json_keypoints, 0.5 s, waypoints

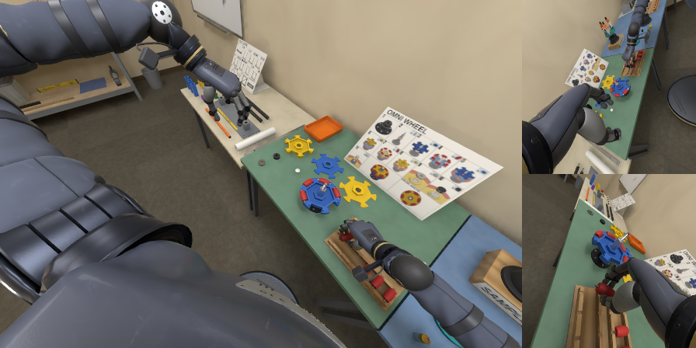R 413 -147 899, 15 6 -99, 74 65 16, 19, tips 15 30 124, 24 63 125, 6 64 125, -9 41 58, -21 40 53. L 421 299 1230, 0 -1 -100, -31 95 -1, 49, tips 15 -15 124, 24 -79 126, 6 -79 125, -10 -41 66, -22 -40 59. Base. Camera 114 34 1523, 51 28 -81, 47 -88 0
{"right": {"points": [394.7, -154.8, 1017.6, 398.4, -160.0, 896.2, 427.4, -134.6, 902.3], "thumb": [15.0, 29.6, 124.4], "index": [24.4, 63.4, 125.4], "middle": [6.5, 63.9, 125.0], "ring": [-9.4, 40.6, 57.9], "little": [-21.2, 40.5, 52.7]}, "left": {"points": [421.3, 299.3, 1350.1, 410.7, 331.7, 1230.0, 432.0, 265.5, 1230.3], "thumb": [14.7, -14.7, 124.5], "index": [24.0, -79.1, 125.8], "middle": [6.0, -79.4, 125.0], "ring": [-10.1, -40.5, 66.3], "little": [-21.6, -39.5, 59.3]}, "base": [0.0, 0.0, 0.000]}

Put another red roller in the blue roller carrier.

{"right": {"points": [410.2, -92.4, 1033.2, 436.1, -88.0, 915.4, 457.7, -79.4, 923.1], "thumb": [16.1, 44.4, 119.8], "index": [23.1, 55.6, 123.1], "middle": [5.9, 57.3, 123.0], "ring": [-9.4, 40.9, 57.6], "little": [-21.2, 41.5, 50.7]}, "left": {"points": [420.5, 300.1, 1350.2, 410.6, 331.7, 1229.7, 431.9, 265.4, 1230.7], "thumb": [14.8, -14.9, 124.5], "index": [24.1, -78.9, 125.8], "middle": [5.9, -80.0, 124.9], "ring": [-10.1, -40.6, 66.5], "little": [-21.3, -39.5, 58.6]}, "base": [-0.2, 0.0, 0.000]}
